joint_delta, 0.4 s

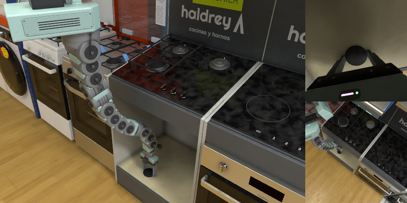R joints -14 5 2 10 5 -19 -11, 446 49 170, 0 0 -100, 35 -94 0, 79. Torso joints 24. Base. Camera -135 -1106 1484, 40 76 -52, 89 -46 1

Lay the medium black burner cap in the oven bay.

R502485501530500475506517
